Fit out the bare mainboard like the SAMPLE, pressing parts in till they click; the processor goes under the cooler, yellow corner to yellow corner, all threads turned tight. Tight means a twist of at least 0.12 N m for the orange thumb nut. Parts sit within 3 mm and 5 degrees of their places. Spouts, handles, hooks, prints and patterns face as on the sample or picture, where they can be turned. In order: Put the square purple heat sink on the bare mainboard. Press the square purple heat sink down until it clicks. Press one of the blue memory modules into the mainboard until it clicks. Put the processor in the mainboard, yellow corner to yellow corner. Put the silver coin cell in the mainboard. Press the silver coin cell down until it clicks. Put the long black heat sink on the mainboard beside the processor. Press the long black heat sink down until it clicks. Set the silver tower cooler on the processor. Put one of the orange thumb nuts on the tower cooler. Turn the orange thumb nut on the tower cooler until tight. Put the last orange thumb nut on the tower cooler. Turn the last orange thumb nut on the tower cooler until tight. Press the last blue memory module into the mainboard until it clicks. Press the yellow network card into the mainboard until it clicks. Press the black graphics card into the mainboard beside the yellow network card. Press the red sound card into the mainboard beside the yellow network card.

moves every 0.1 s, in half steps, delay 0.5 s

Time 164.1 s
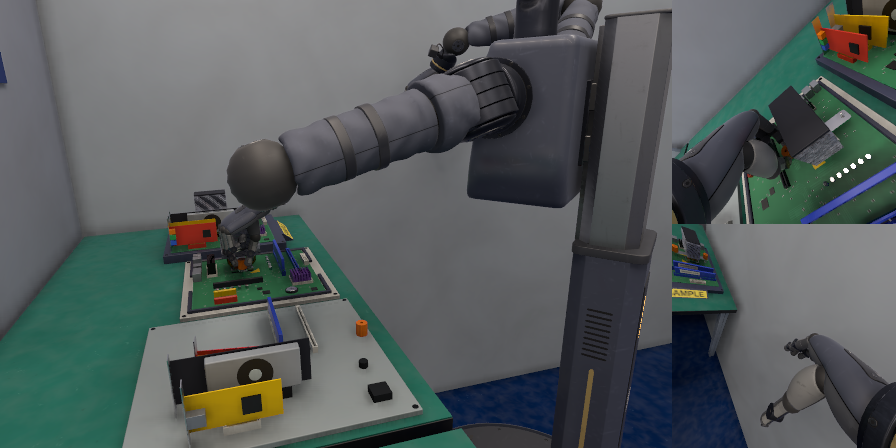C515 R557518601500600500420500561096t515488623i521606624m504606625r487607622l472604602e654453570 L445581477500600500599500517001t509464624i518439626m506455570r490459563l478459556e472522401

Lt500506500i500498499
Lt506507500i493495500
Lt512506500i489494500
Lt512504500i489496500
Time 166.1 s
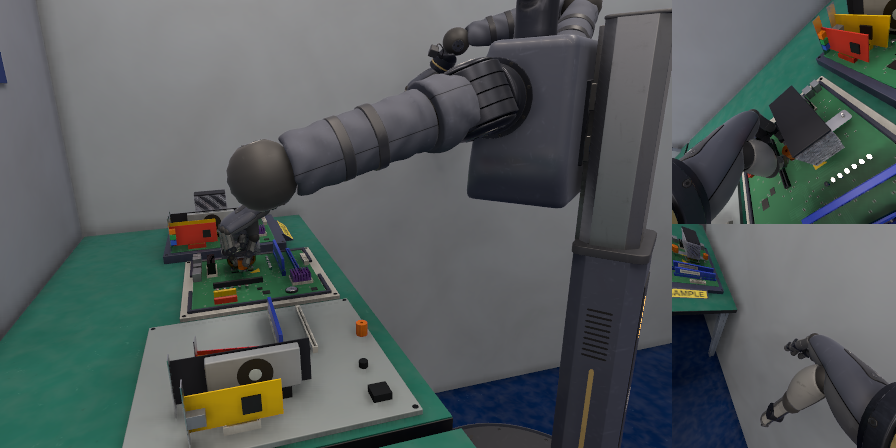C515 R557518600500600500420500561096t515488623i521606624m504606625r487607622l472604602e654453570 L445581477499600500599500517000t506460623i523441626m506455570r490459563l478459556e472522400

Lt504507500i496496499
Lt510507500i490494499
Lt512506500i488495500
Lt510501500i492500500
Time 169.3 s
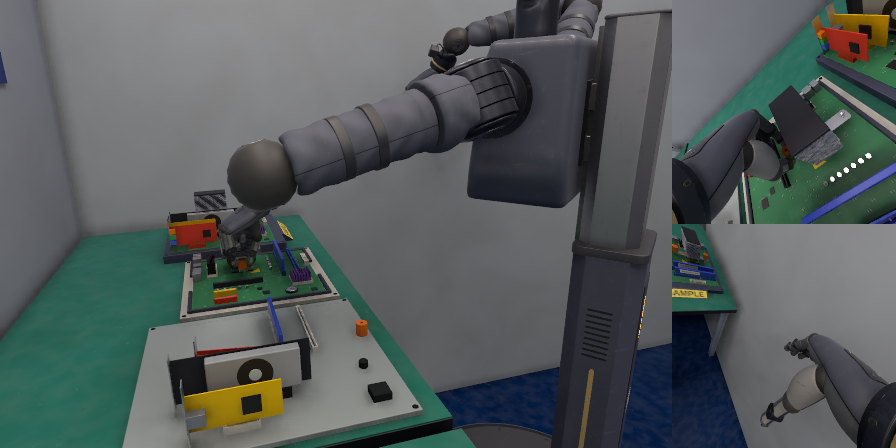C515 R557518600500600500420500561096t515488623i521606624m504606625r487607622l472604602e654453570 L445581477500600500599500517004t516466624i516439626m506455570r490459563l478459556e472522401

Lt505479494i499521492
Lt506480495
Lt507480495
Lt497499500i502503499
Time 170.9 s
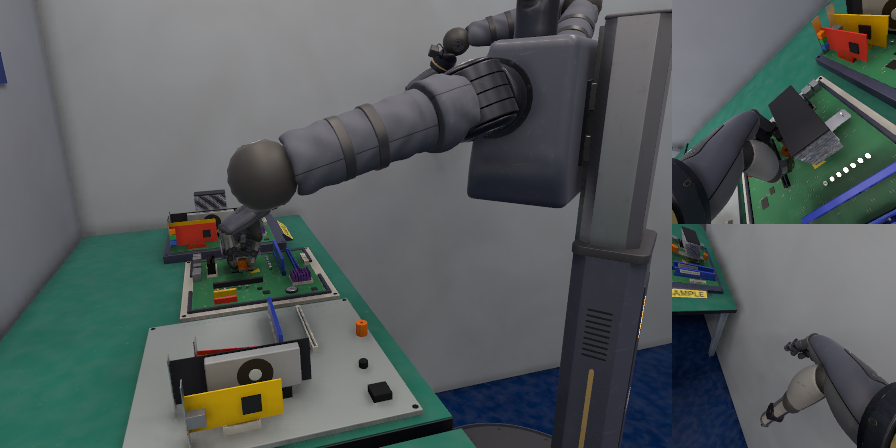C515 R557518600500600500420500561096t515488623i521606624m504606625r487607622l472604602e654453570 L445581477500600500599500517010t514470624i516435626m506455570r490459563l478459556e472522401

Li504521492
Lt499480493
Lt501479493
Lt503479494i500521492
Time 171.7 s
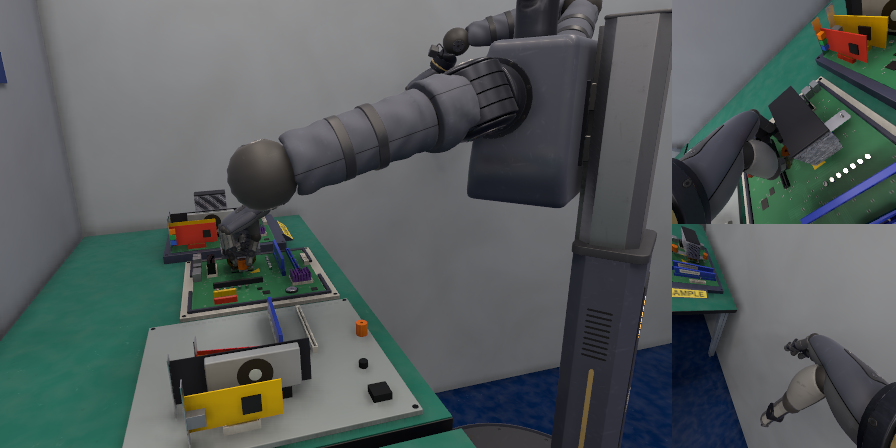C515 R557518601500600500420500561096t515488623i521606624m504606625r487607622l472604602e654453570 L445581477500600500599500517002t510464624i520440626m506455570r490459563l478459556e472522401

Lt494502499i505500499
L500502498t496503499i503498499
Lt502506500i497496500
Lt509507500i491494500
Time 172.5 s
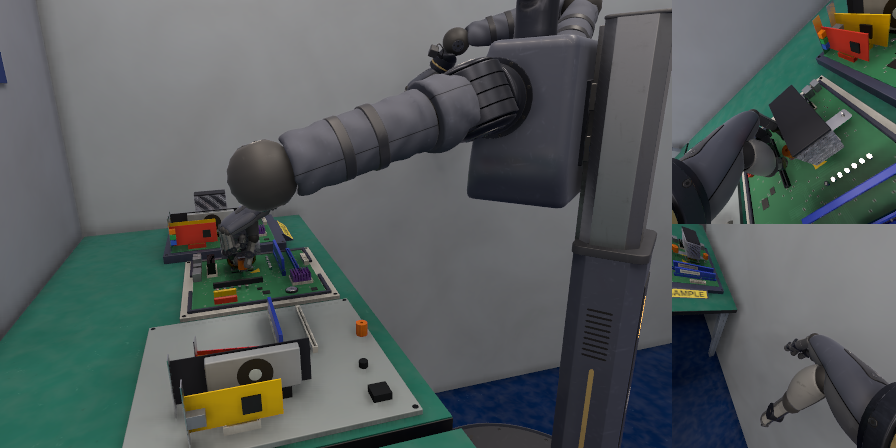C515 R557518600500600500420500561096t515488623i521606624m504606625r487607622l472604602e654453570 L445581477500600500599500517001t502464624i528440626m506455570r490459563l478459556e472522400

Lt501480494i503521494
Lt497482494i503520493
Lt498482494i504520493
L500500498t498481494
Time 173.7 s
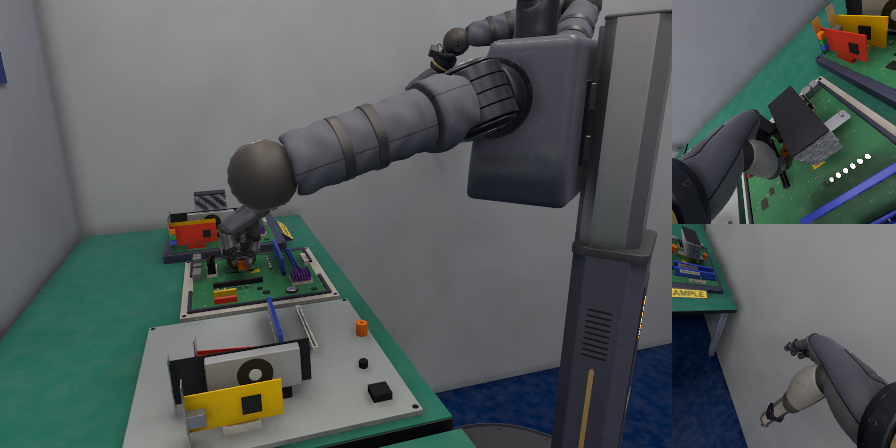C515 R558518601500600500420500561096t515488623i521606624m504606625r487607622l472604602e654453570 L445581477500600500599500517002t510464624i520440626m506455570r490459563l478459556e472522401

Lt493501499
Lt499504500i500498500
Lt506507500i494495500
Lt512506500i489494500
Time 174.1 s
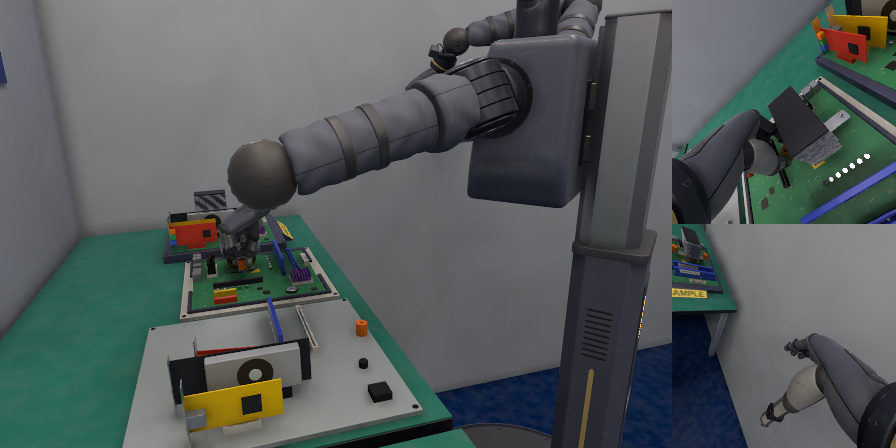C515 R558518601500600500420500561096t515488623i521606624m504606625r487607622l472604602e654453570 L445581477500600500599500517001t509463625i521439627m506455570r490459563l478459556e472522401

Lt512504500i489496500e498492502
Lt508497499i494503499
Lt504488497i500513497
Lt502481495i503520495
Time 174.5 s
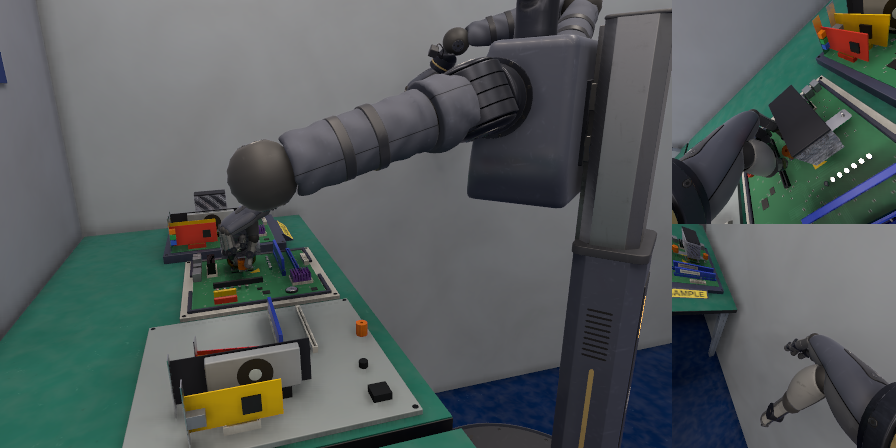C515 R557518600500600500420500561096t515488623i521606624m504606625r487607622l472604602e654453570 L445581477500600500599500517003t503465624i527440626m506455570r490459563l478459556e472522400

Lt497481495i503520494
hold
Lt497481494i503520493
Lt499480493i504520492
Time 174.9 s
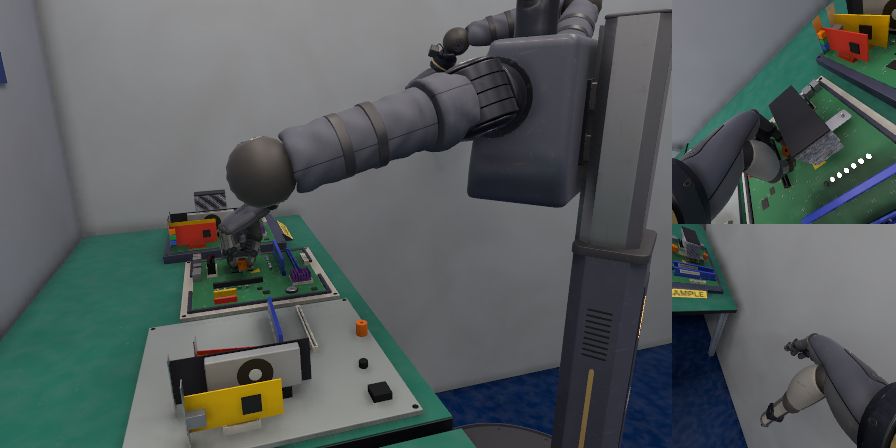C515 R557518600500600500420500561096t515488623i521606624m504606625r487607622l472604602e654452570 L445581477500600500599500517007t516468624i515437625m506455570r490459563l478459556e471521401

Lt501479493i504521492
Lt502479493
Lt504479494
Lt505479494
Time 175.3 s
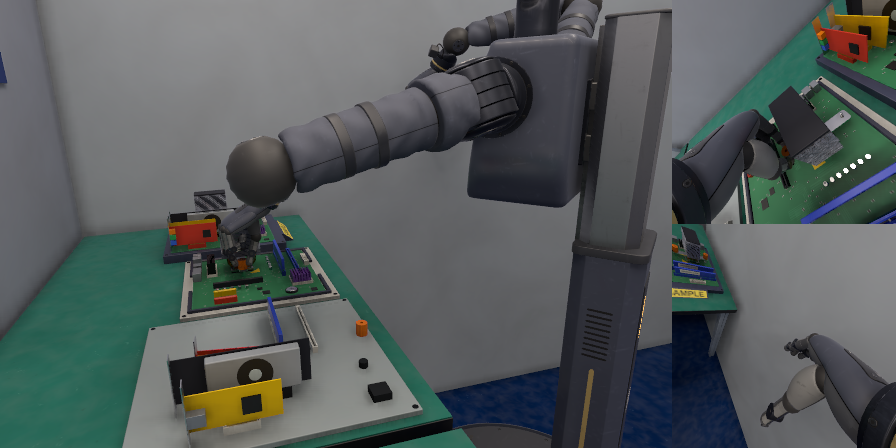C515 R558518601500600500420500561096t515488623i521606624m504606625r487607622l472604602e654452570 L445581477500600500599500517003t513466624i516439626m506455570r490459563l478459556e471521401

Lt506479495i500521493
Lt496497500i505504500
Lt494500500i505502500
Lt494502500i503499499
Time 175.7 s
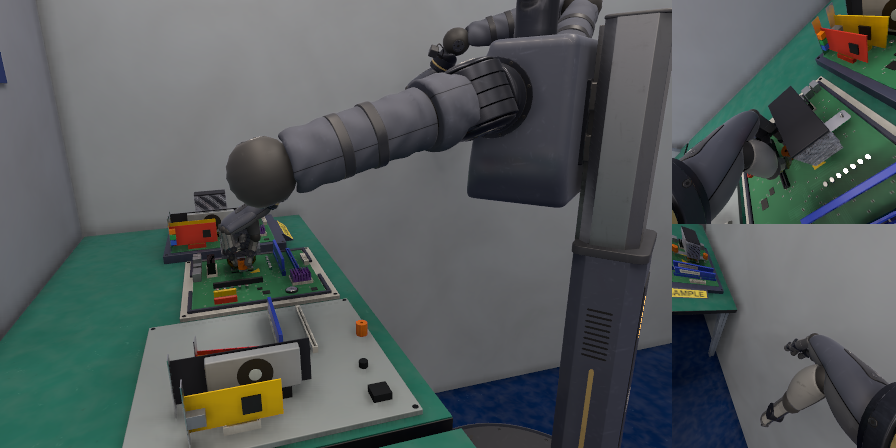C515 R557518601500600500420500561096t515488623i521606624m504606625r487607622l472604602e654452570 L445581477500600500599500517001t509464624i520440626m506455570r490459563l478459556e471521401

Lt498504500i501498499
Lt504506500i496495500
Lt510507500i490494500
Lt513505500i488495500
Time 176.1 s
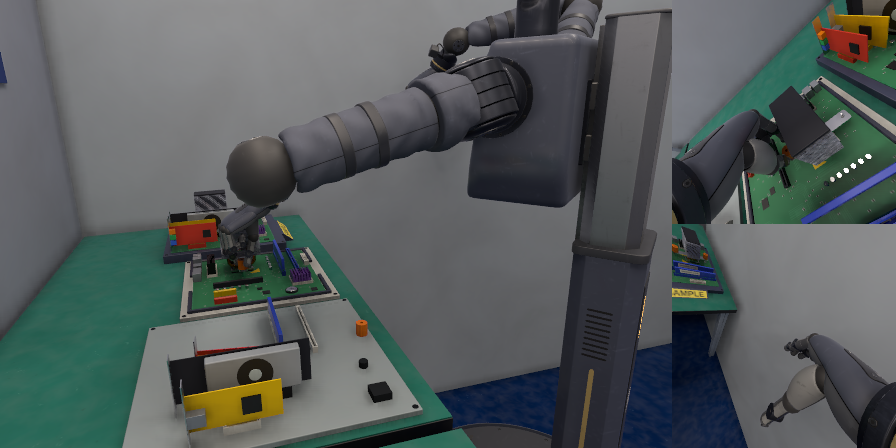C515 R558518600500600500420500561096t515488623i521606624m504606625r487607622l472604602e654452570 L445581477500600500599500517000t505462625i526441627m506455570r490459563l478459556e471521401

Lt510500499i492500499
Lt505491498i498509498
Lt502483495i502518495
Lt501480494i503521494
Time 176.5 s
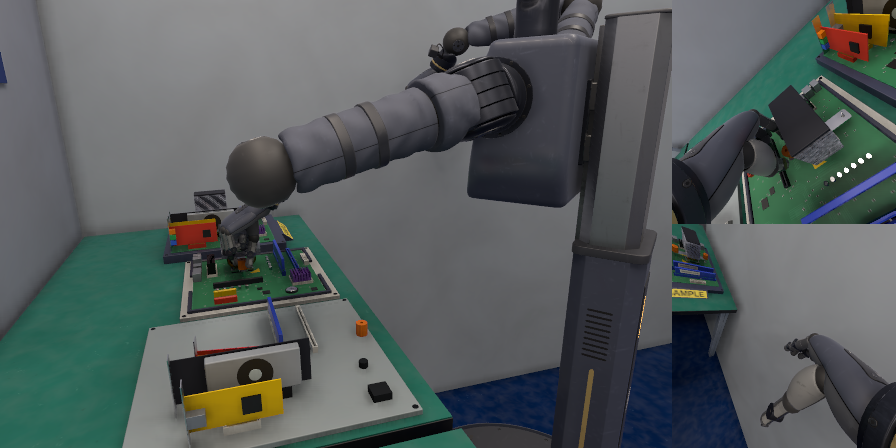C515 R557518600500600500420500561096t515488623i521606624m504606625r487607622l472604602e654452570 L445581477500600500599500517005t505467625i525438626m506455570r490459563l478459556e471521401

Lt497482494
Lt497481494i503520493
hold
Lt499479493i504521492
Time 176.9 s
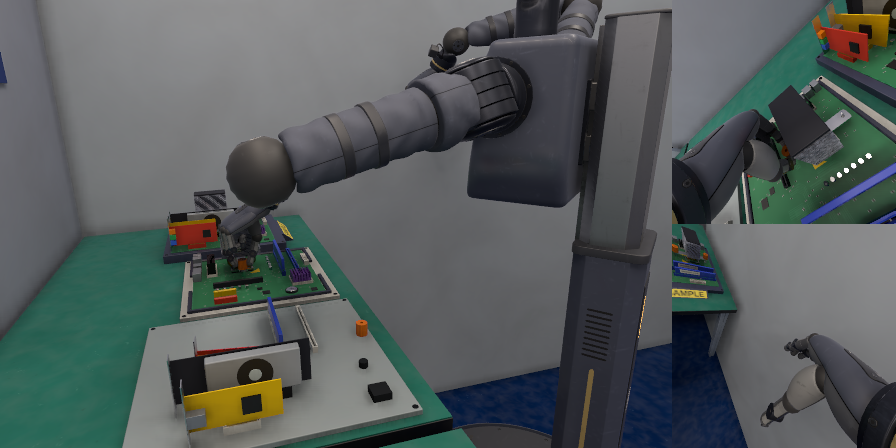C515 R557518600500600500420500561096t515488623i521606624m504606625r487607622l472604602e654452570 L445581477500600500599500517005t516467624i516438625m506455570r490459563l478459556e471521401

Lt500479493
Lt501478494i504521493
Lt502478494
Lt503478494
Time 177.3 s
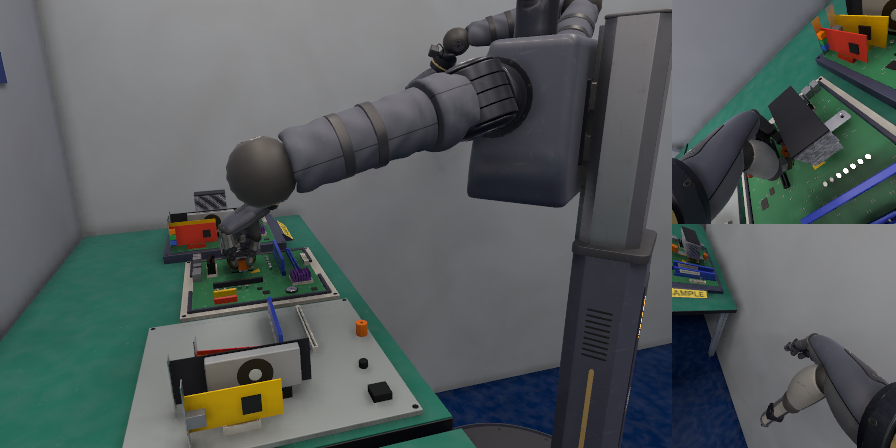C515 R557518601500600500420500561096t515488623i521606624m504606625r487607622l472604602e654452570 L445581477500600500599500517003t513466624i515439626m506455570r490459563l478459556e471521401

Li500521492
Lt495498499i505503499
Lt493501499i505501499
Lt495503500i502498499
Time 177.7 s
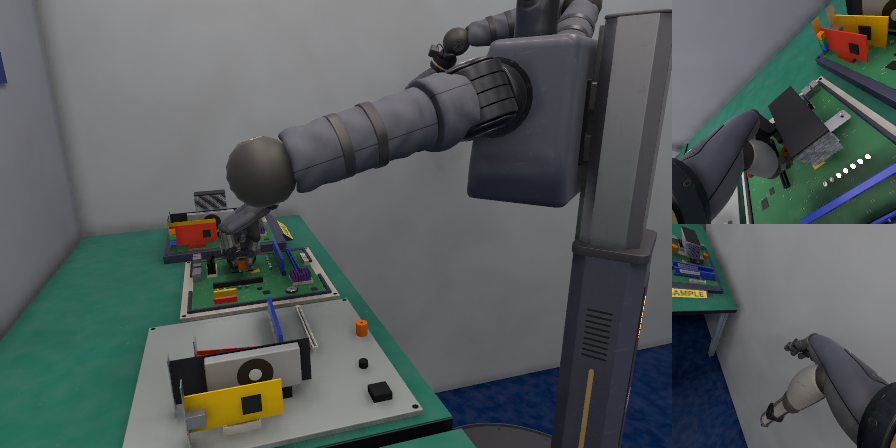C515 R558518601500600500420500561096t515488623i521606624m504606625r487607622l472604602e654452570 L445581477500600500599500517002t510464625i520440627m506455570r490459563l478459556e471521401

Lt501506500i498496499
Lt508507500i492494500
Lt512506500i488495500
Lt511503500i490498500
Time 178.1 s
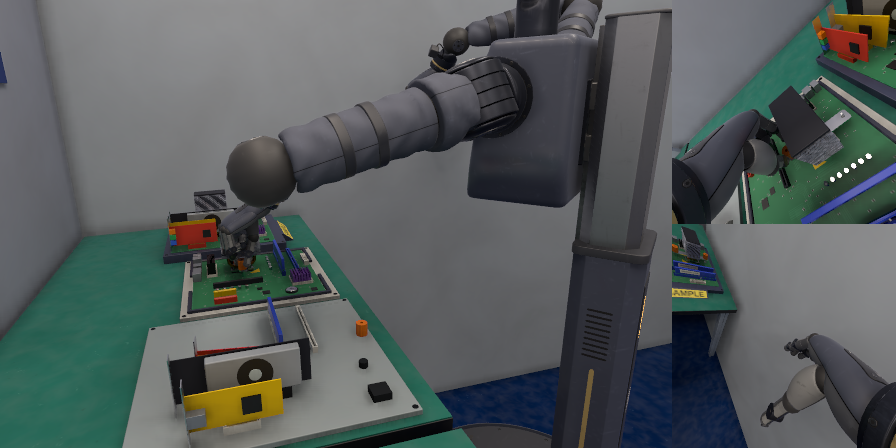C515 R557518600500600500420500561096t515488623i521606624m504606625r487607622l472604602e654452570 L445581477500600500599500517000t505462624i527442626m506455570r490459563l478459556e471521401

Lt507496499i496505499
Lt503486497i500514497
Lt502480495i503520495
Lt497481494i503520494
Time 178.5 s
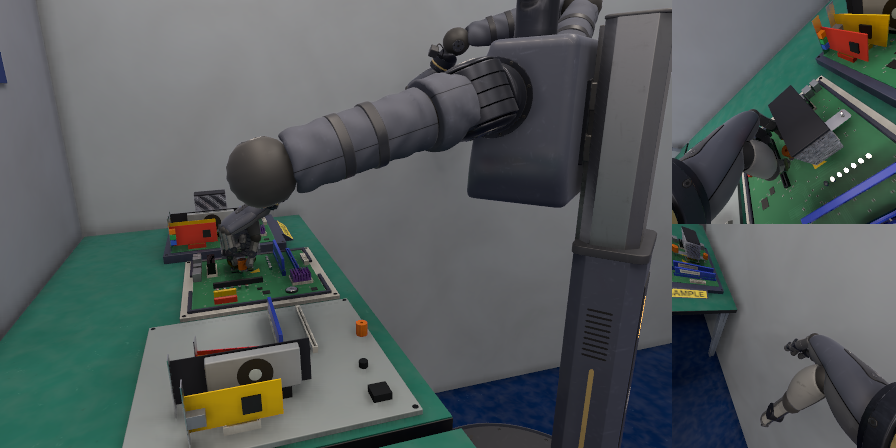C515 R557518600500600500420500561096t515488623i521606624m504606625r487607622l472604602e654452570 L445581477500600500599500517007t508468624i523436626m506455570r490459563l478459556e471521401

Li503520493
Lt498481493
Lt499480493i504521492
Lt500479493
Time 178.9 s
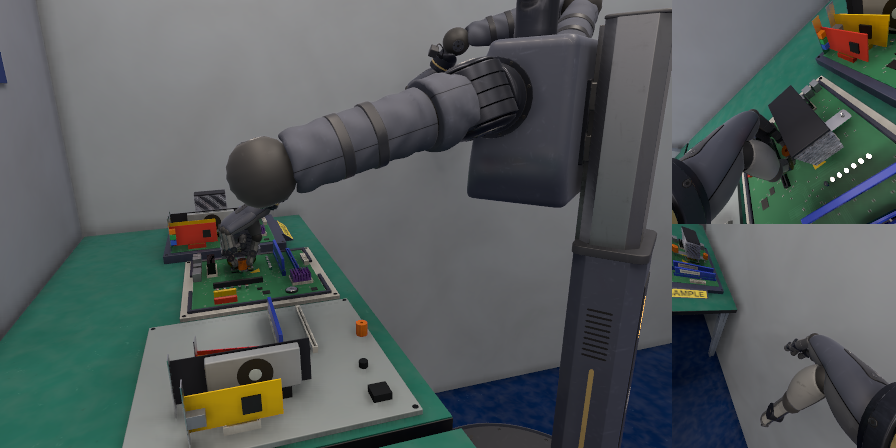C515 R557518600500600500420500561096t515488623i521606624m504606625r487607622l472604602e654452570 L445581477500600500599500517005t516466624i515438625m506455570r490459563l478459556e471521401

Lt500478494
Lt501478494i503521493
Lt502478494i503521493
Lt503478494
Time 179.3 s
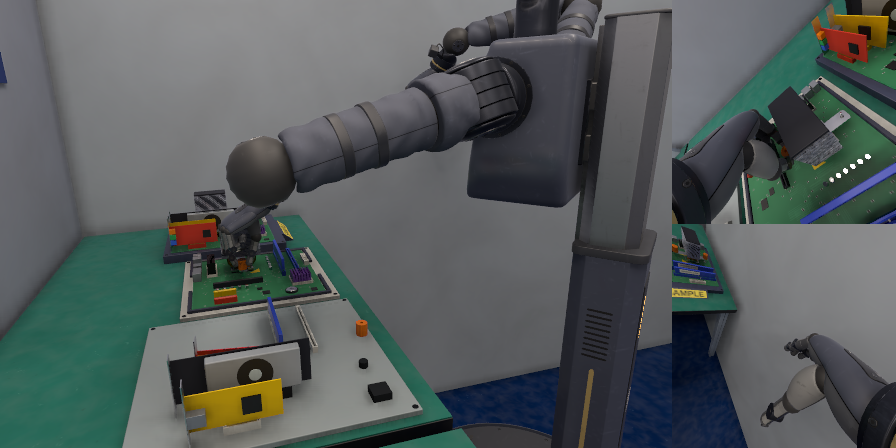C515 R557518601500600500420500561096t515488623i521606624m504606625r487607622l472604602e654452570 L445581477500600500599500517004t513466624i515439626m506455570r490459563l478459556e471521401

Lt494497499i505505499
Lt492500499i505502499
Li505501499
Lt499504500i501498499
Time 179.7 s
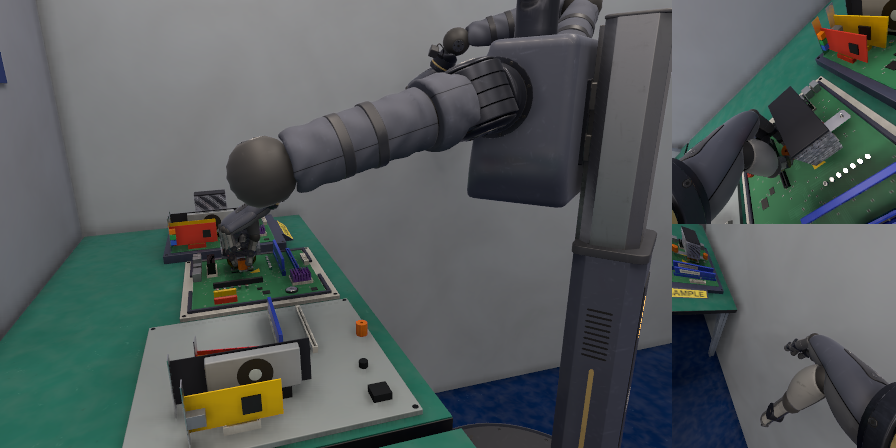C515 R558518601500600500420500561096t515488623i521606624m504606625r487607622l472604602e654452570 L445581477500600500599500517002t511464625i519439627m506455570r490459563l478459556e471521401

L502498500t505506500i495495500
Lt511507500i489494500
Lt512505500i488496500
Lt508499499i493502499
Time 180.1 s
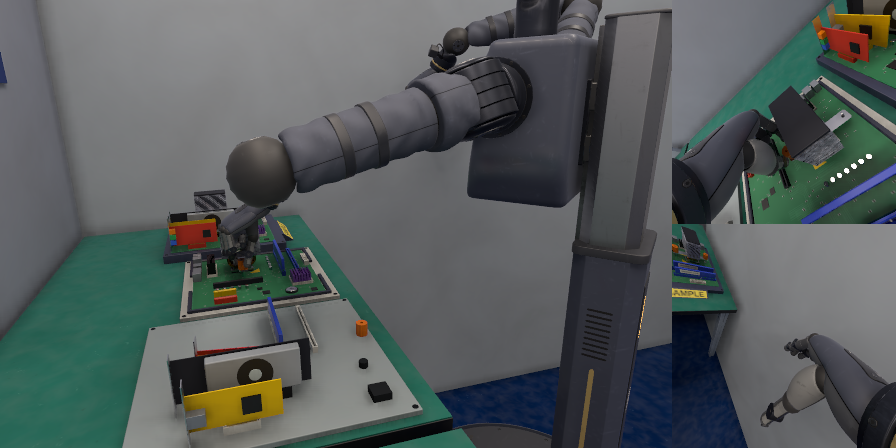C515 R557518600500600500420500561096t515488623i521606624m504606625r487607622l472604602e654452570 L445581477500600500599500517000t503462624i527441626m506455570r490459563l478459556e471521401

Lt504490498i499511498
Lt502481495i503519495
Lt501480494i503521494
Lt497482494
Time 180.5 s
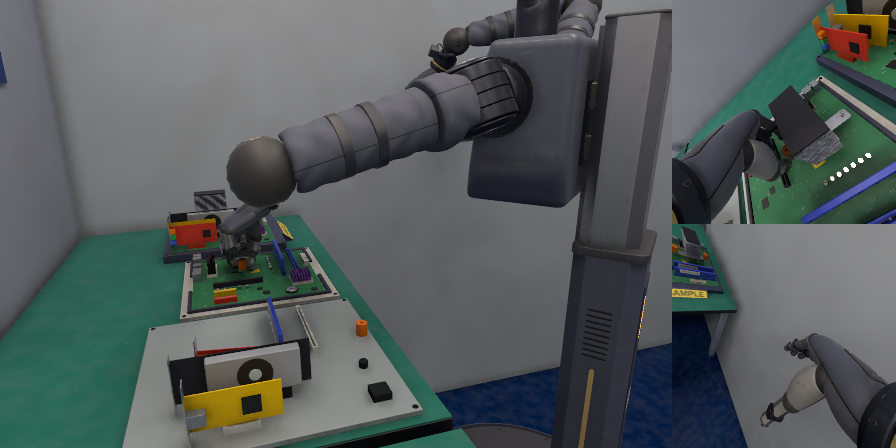C515 R557518600500600500420500561096t515488623i521606624m504606625r487607622l472604602e654452570 L445581477500600500599500517009t511469624i520435626m506455570r490459563l478459556e471521401

Lt497482494i503520493
Lt498481494i504521492
Lt500480494
Lt501479494i503521492
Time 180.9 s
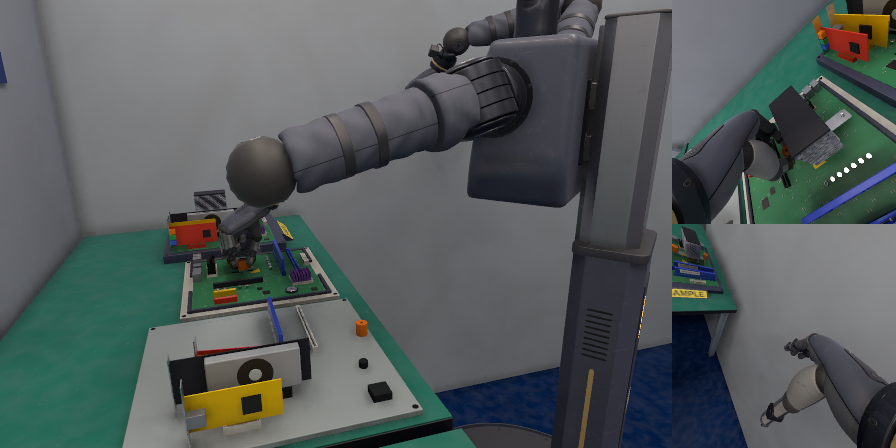C515 R557518600500600500420500561096t515488623i521606624m504606625r487607622l472604602e654452570 L445581477500600500599500517004t516466624i516439626m506455570r490459563l478459556e471521401

Lt502478494
hold
hold
Lt504479494i500522492
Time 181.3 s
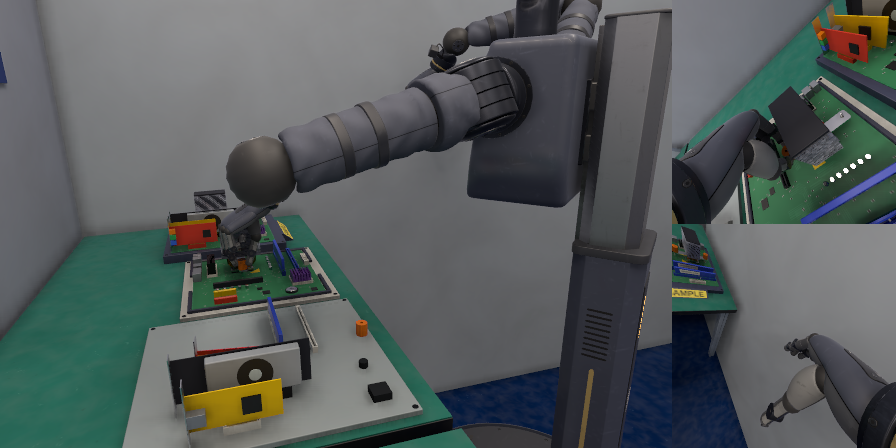C515 R557518601500600500420500561096t515488623i521606624m504606625r487607622l472604602e654452570 L445581477499600500599500517003t512465624i517439626m506455570r490459563l478459556e471521401

Lt493499499i507504499
Lt491500499i508502499
Lt494502499i504500499
Lt501506500i497496500
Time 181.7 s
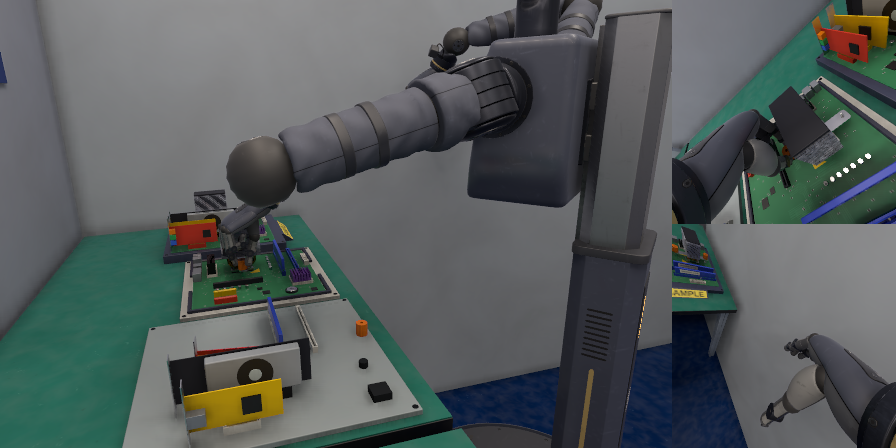C515 R558518601500600500420500561096t515488623i521606624m504606625r487607622l472604602e654452570 L445580477500600500599500517002t511464625i520439627m506455570r490459563l478459556e471521401

Lt509507500i491494500
Lt513506500i488495500
Lt510502500i491499500
Lt505494499i496507499
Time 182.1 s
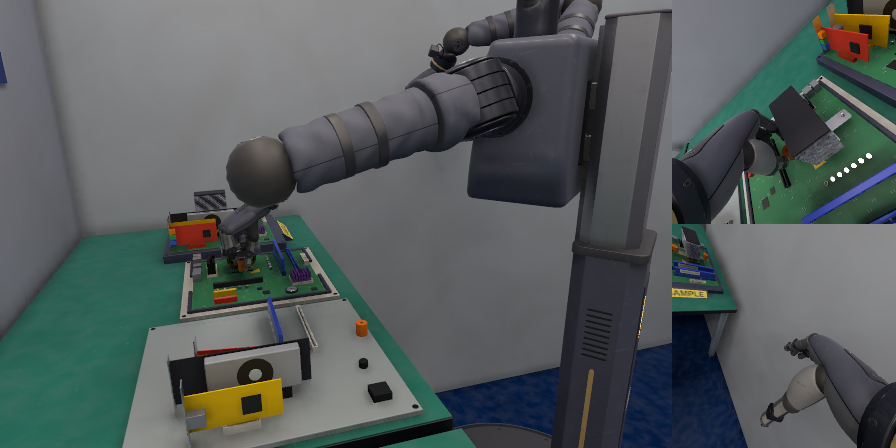C515 R557518600500600500420500561096t515488623i521606624m504606625r487607622l472604602e654452570 L445581477500600500599500517000t503463624i528441626m506455570r490459563l478459556e471521401

Lt502484496i501516496
Lt501480494i503521494
Lt497482494i503520493
Lt497482494
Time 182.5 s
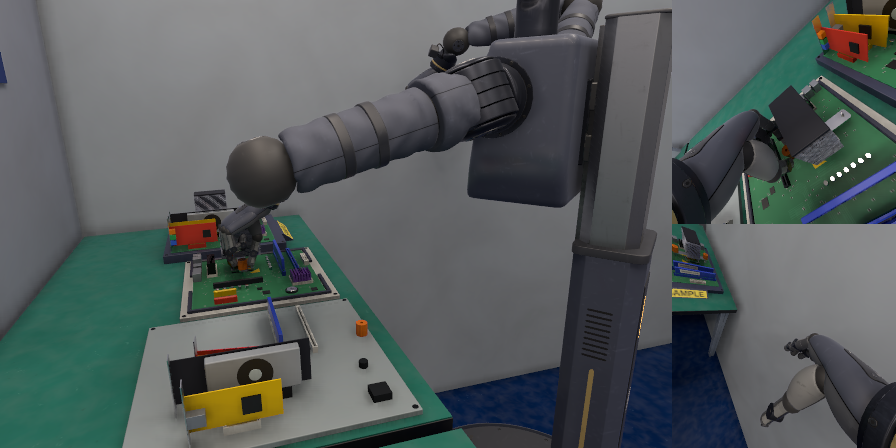C515 R557518600500600500420500561096t515488623i521606624m504606625r487607622l472604602e654452570 L445581477500600500599500517010t513470624i518435626m506455570r490459563l478459556e471521401

Lt498481494i504520493
Lt499480493i504521492
Lt500479493
Lt501479494i503521492
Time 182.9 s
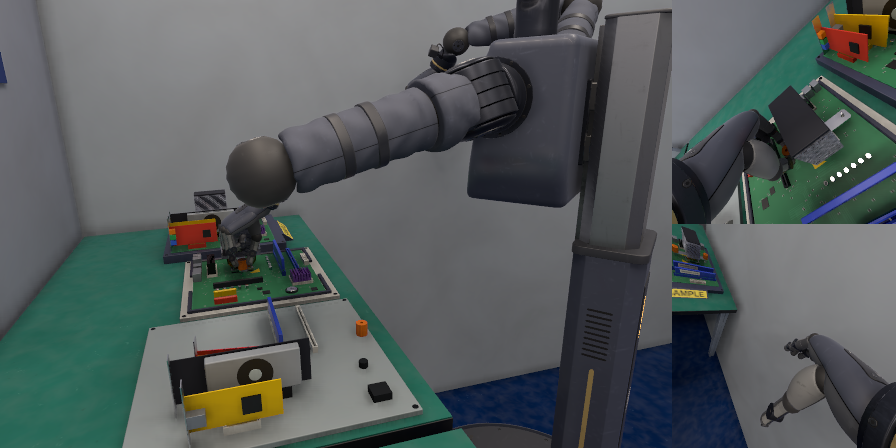C515 R557518600500600500420500561096t515488623i521606624m504606625r487607622l472604602e654452570 L445581477500600500599500517004t516466624i515439626m506455570r490459563l478459556e471521401

Lt502478494
Lt502478494
Li498522492
Lt493498499i503504499
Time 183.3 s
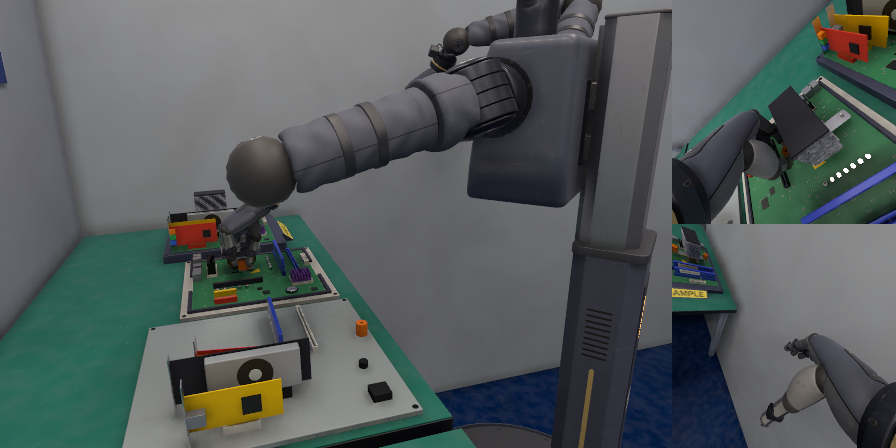C515 R557518601500600500420500561096t515488623i521606624m504606625r487607622l472604602e654452570 L445581477500600500599500517003t513465624i517439626m506455570r490459563l478459556e471521401

Lt491500499i505502499
Lt492501499i504501499
Lt499504500i500498500
Lt506506500i493495500
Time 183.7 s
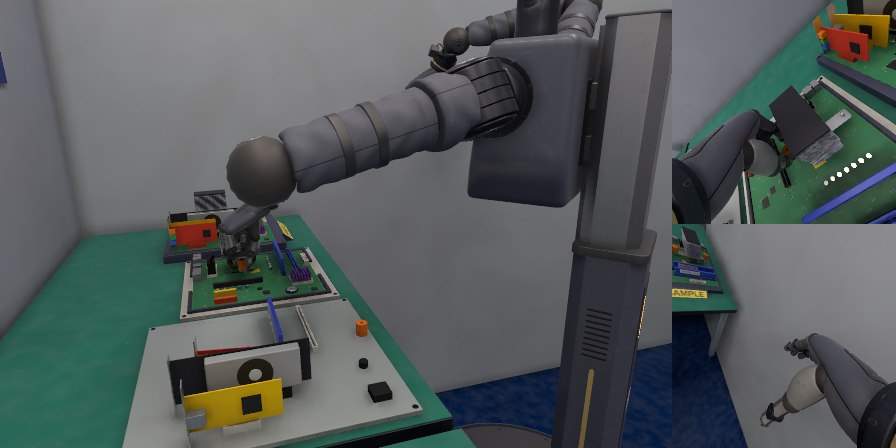C515 R558518600500600500420500561096t515488623i521606624m504606625r487607622l472604602e654452570 L445581477500600500599500517001t511463625i523440626m506455570r490459563l478459556e471521401

Lt512506500i489494500
Lt512504500i489496500
Lt508498499i495503499
Lt504488497i500513497
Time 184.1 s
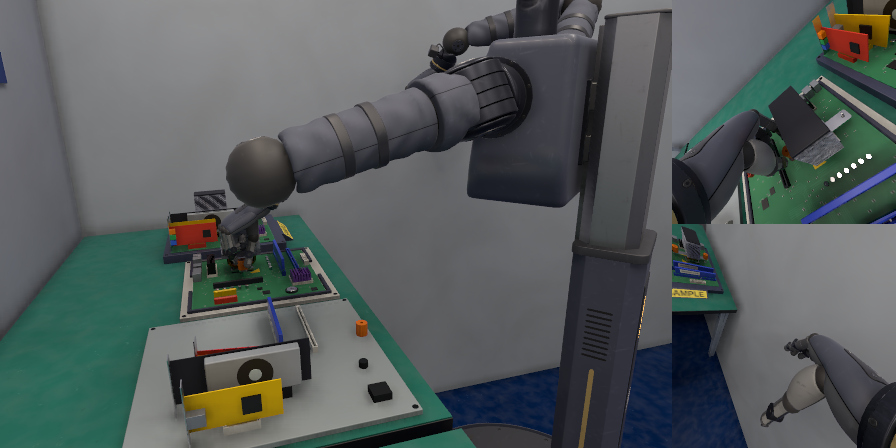C515 R557518600500600500420500561096t515488623i521606624m504606625r487607622l472604602e654452570 L445581477500600500599500517001t502464624i528441626m506455570r490459563l478459556e471521401

Lt501480495i502520495
Lt497481495i503521494
Lt497481494i503520493
Li504521492
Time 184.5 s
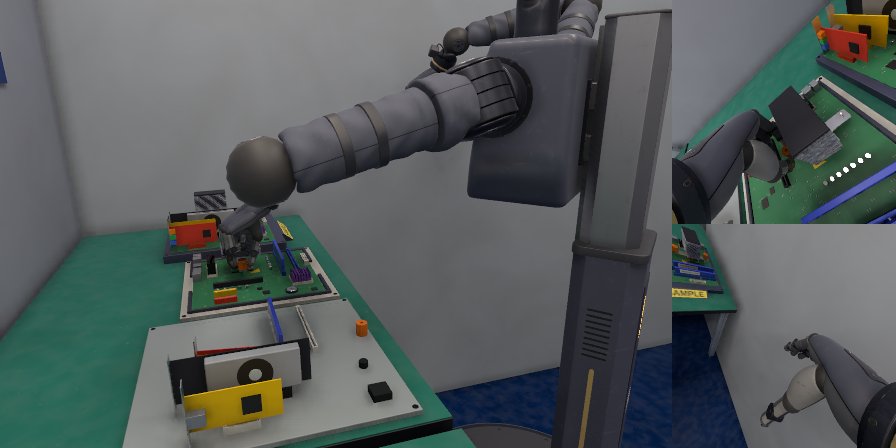C515 R557518600500600500420500561096t515488623i521606624m504606625r487607622l472604602e654452570 L445581477500600500599500517010t515470624i516435626m506455570r490459563l478459556e471521401

Lt501481493
Lt501480493
Lt502479494
Li503521492
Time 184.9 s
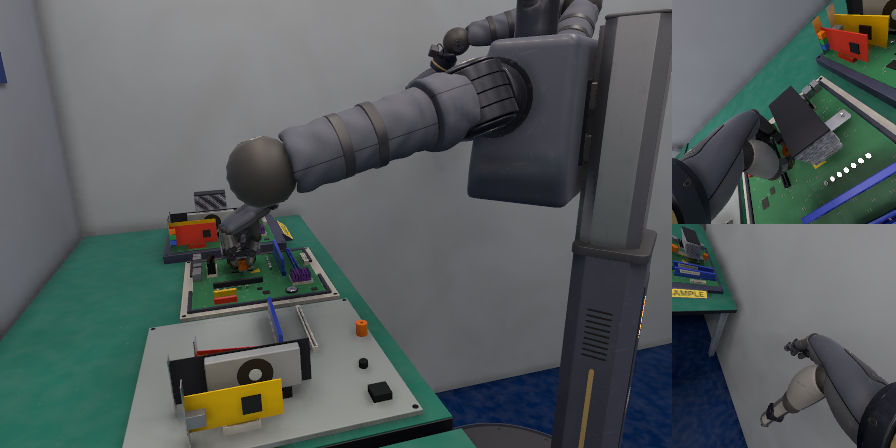C515 R558518600500600500420500561096t515488623i521606624m504606625r487607622l472604602e654452570 L445581477500600500599500517003t513465624i516439626m506455570r490459563l478459556e471521401

L500500504t503479494i503520493
Lt504479494i501521492
L502500506t507485497i498517495
Lt503491498i499511496
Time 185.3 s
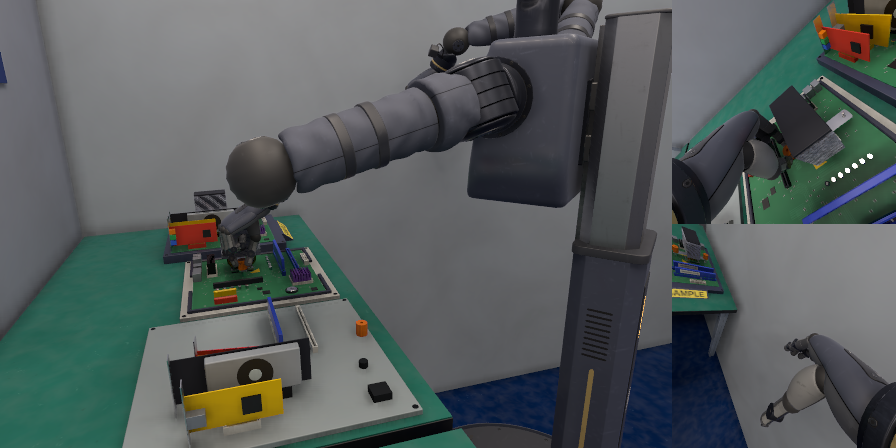C515 R557518600500600500420500561096t515488623i521606624m504606625r487607622l472604602e654452570 L445581476500600500598500517002t511464624i517440626m506455570r490459563l478459556e471521400

Lt495499499i502503498
Lt492502499i505500499
Lt496504499i502498499
Lt503507500i496495500
